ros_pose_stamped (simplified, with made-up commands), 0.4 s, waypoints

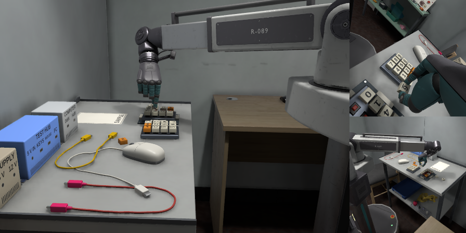R 384 -436 77, 0 1 -100, 17 99 1, 1, tips 15 33 122, 16 64 122, 7 33 70, -8 29 64, -17 31 56. Base. Camera 622 562 350, -28 -91 -29, -96 29 2
pose: {position: {x: 0.3844, y: -0.4361, z: 0.0774}, orientation: {x: -0.086, y: -0.996, z: -0.006, w: 0.002}}
gripper: {position: 0.0006}
thumb: {thumb_x: 0.0153, thumb_y: 0.0326, thumb_z: 0.1216}
index: {index_x: 0.0158, index_y: 0.0637, index_z: 0.1224}
middle: {middle_x: 0.0069, middle_y: 0.0327, middle_z: 0.0699}
ring: {ring_x: -0.0077, ring_y: 0.0289, ring_z: 0.0640}
little: {little_x: -0.0169, little_y: 0.0310, little_z: 0.0564}
base: {forward: 0.0000, left: 0.0000, turn_left: 0.000}

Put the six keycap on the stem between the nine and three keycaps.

pose: {position: {x: 0.3583, y: -0.5252, z: 0.0643}, orientation: {x: -0.175, y: -0.984, z: -0.002, w: 0.001}}
gripper: {position: 0.0000}
thumb: {thumb_x: 0.0173, thumb_y: 0.0483, thumb_z: 0.1161}
index: {index_x: 0.0183, index_y: 0.0484, index_z: 0.1186}
middle: {middle_x: 0.0069, middle_y: 0.0327, middle_z: 0.0696}
ring: {ring_x: -0.0080, ring_y: 0.0292, ring_z: 0.0624}
little: {little_x: -0.0160, little_y: 0.0302, little_z: 0.0577}
base: {forward: 0.0000, left: -0.0002, turn_left: 0.000}
